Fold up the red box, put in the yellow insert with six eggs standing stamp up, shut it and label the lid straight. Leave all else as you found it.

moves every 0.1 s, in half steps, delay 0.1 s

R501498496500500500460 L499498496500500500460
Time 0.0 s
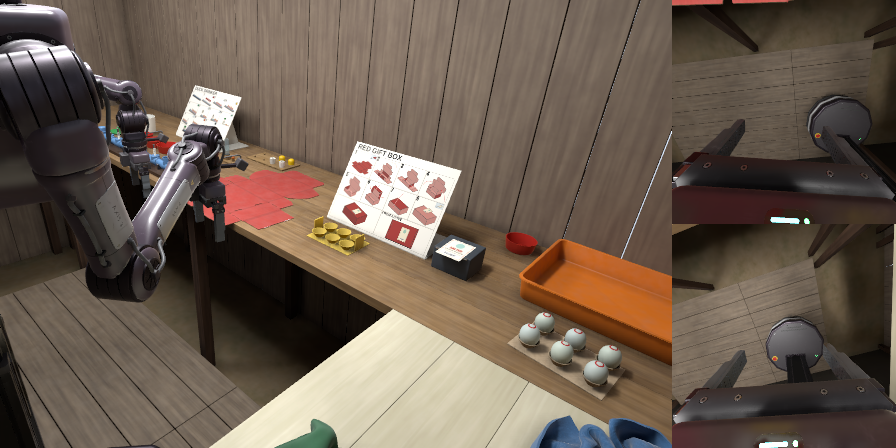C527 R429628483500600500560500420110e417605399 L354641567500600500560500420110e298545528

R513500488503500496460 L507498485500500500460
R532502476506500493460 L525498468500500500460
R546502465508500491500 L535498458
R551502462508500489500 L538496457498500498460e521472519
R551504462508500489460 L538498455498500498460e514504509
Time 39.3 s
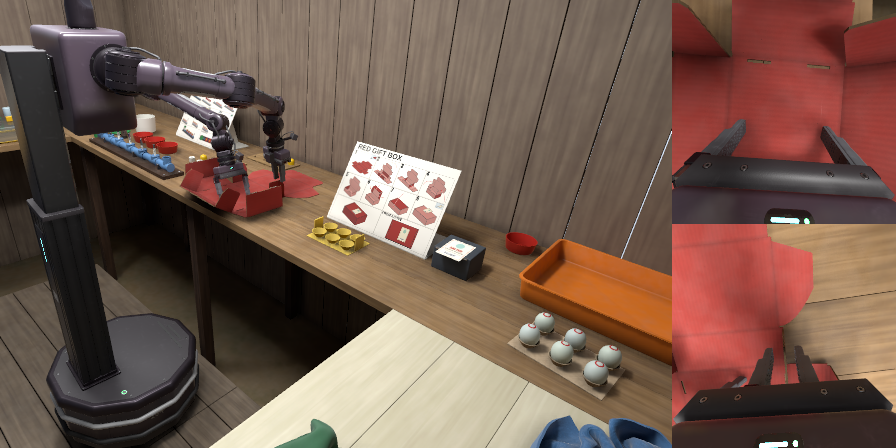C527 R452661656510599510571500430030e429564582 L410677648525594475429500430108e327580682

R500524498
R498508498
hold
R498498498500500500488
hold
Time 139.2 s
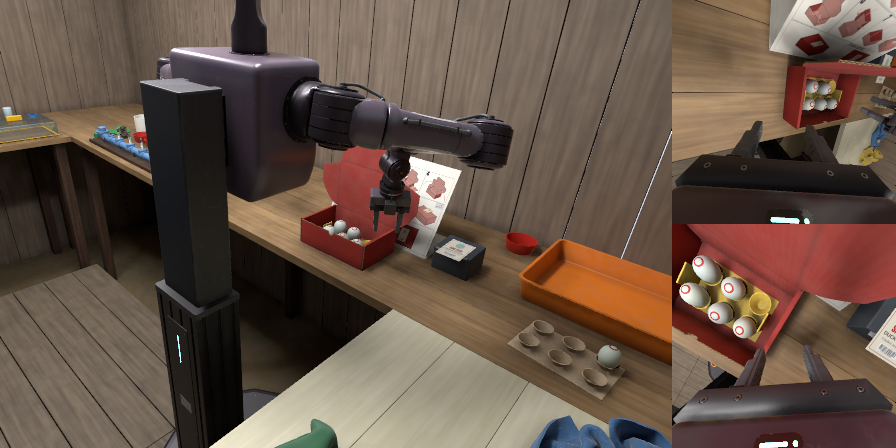C527 R546649534504598521599499489053e574560458 L471632601538587467565450443060e379555589

R600502415505526497500
R598504412505526497500
R598504412505528497500
R598504412505528497500
R596504412505526497500
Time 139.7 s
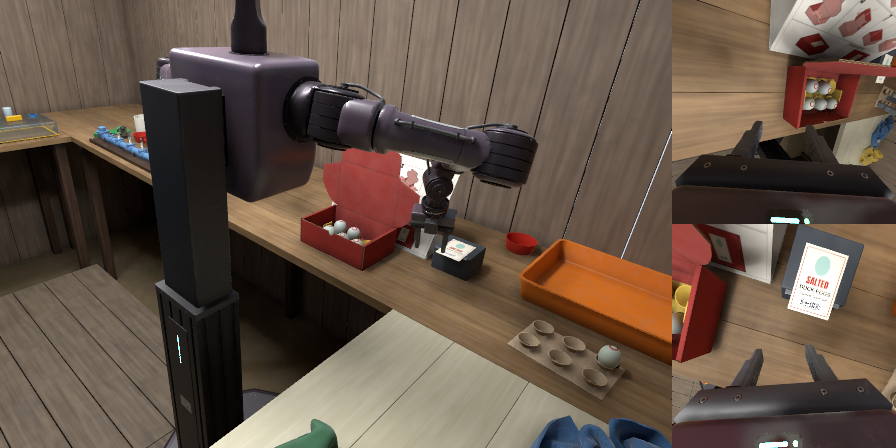C527 R575650511512597523593497464060e571557427 L471632601538587467565450443060e379555589

R594502411505526497500
R596502412505526497500
R596502414505526497500
R596504412505528497500
R596504412505528497500
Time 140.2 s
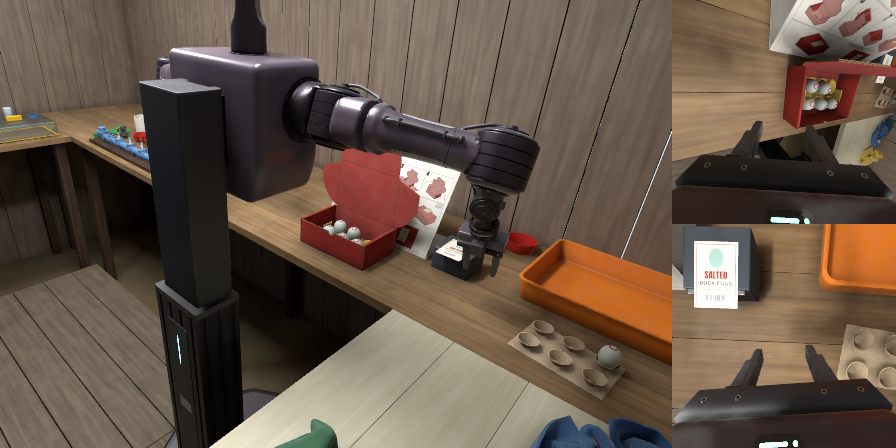C527 R602651487520595523581497441060e563553408 L471632601538587467565450443060e379555589

R596504412503526496500
R596502414503526496500
R596502414505528495500
R596502412505528495500
R594502411505526497500
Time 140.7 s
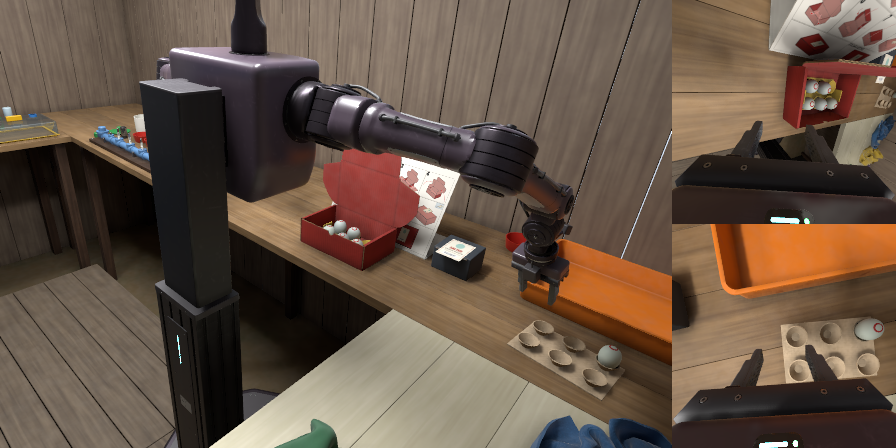C527 R630652462529593521562498422060e560552404 L471632601538587467565450443060e380555590

R596502414505526497500
R594510413503524496500e527514538
R591516419503520496500e534522554
R572518437503512496500e531526558
R546524456
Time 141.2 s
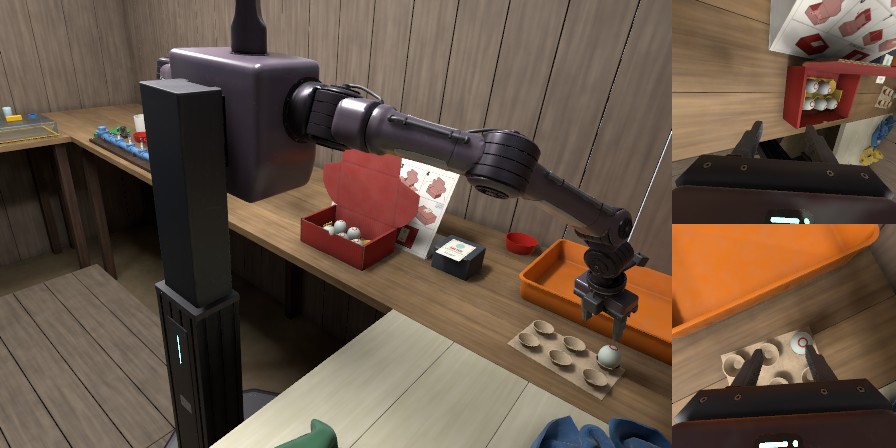C527 R657656439535592518544501410060e565556412 L471632601538587467565450443060e380556590

R521514478
hold
R496496499
hold
R498504500
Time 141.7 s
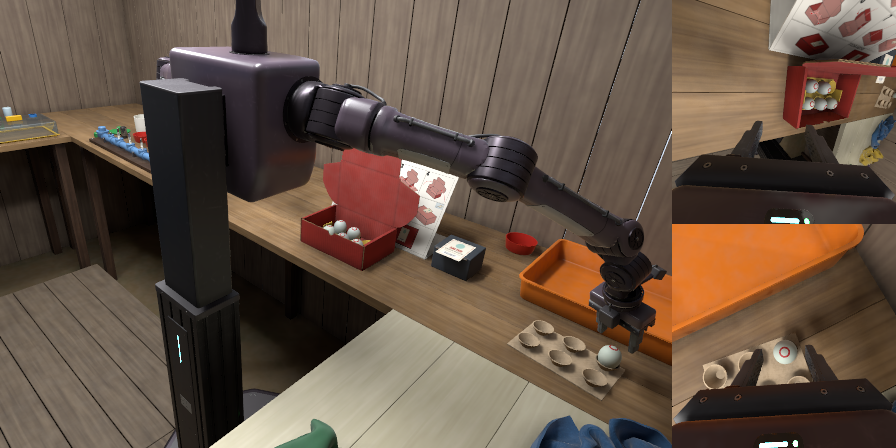C527 R661658435535592518544500410060e568560419 L471632601538587467565450443060e379555589

R498530502
R498552502498500500495
R498552502
R496538499
R496520499
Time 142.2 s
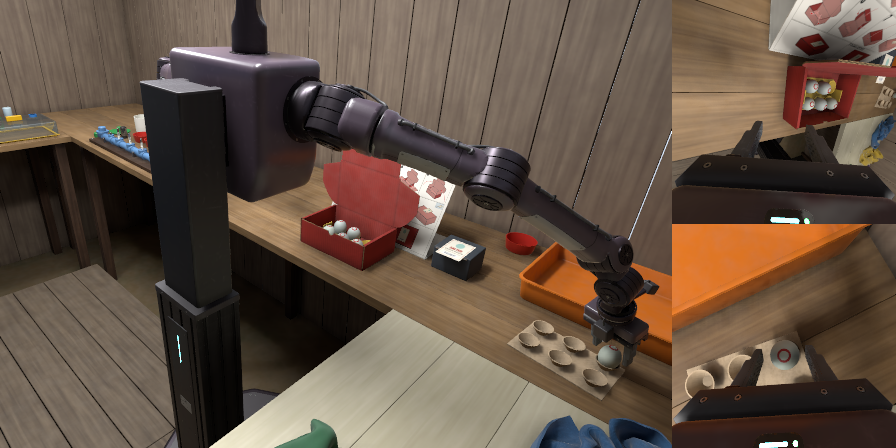C527 R662669435535592517544500410060e569566425 L471632601538587467565450443060e380555590

R496508499
R496500499500500500497
R496498501
hold
R498496500500500500495
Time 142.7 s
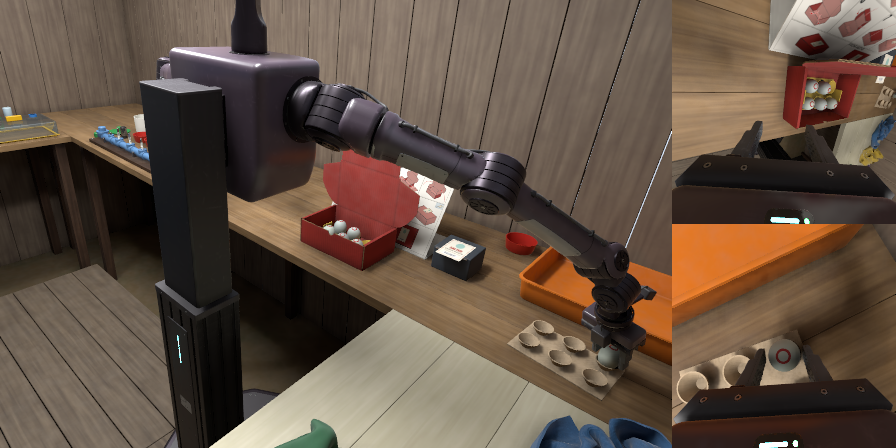C527 R661671435535592517544500410052e569569427 L471632601538587467565450443060e379555589

R496496499
R496498499500500500495
hold
R496496501500500500495
hold
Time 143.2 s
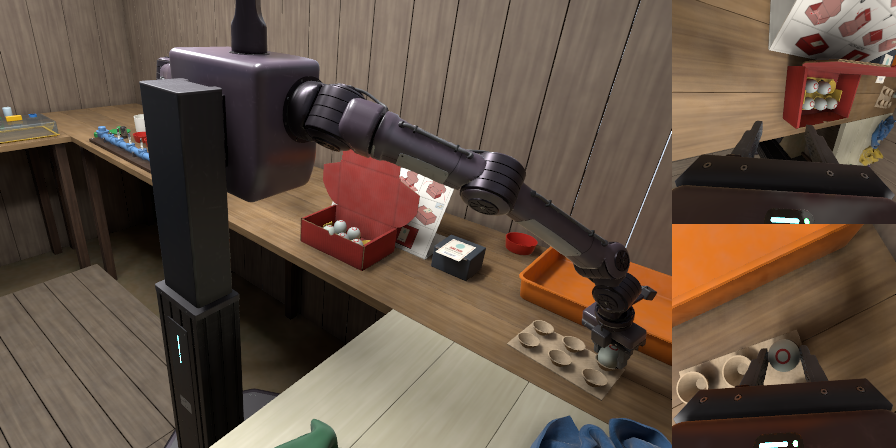C527 R661671435535592517544500410044e569569427 L471632601538587467565450443060e379555589

hold
R498498500
hold
hold
R496440499
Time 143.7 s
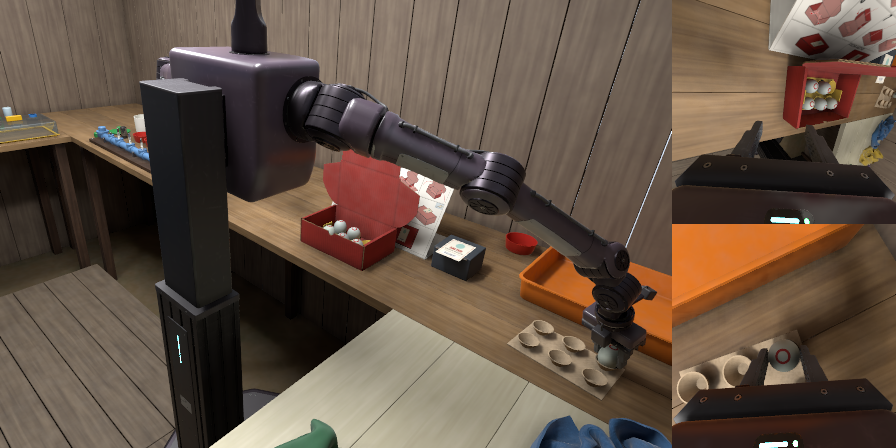C527 R661671435535592517544500410044e569569428 L471632601538587467565450443060e379555589

R491390504
R460392524
R431424557502498500500
R412456578500488500500
R402482588500476500500
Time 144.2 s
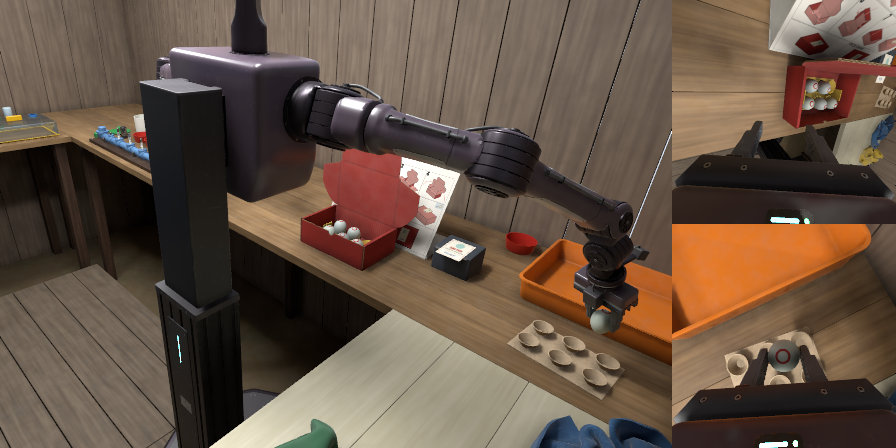C527 R652650443535592518545500411044e564554410 L471632601538587467565450443060e379555589

R399492591500466500500
R397494591502462500500
R396494588502462502500
R396494588500464500500
R398494589500464500500
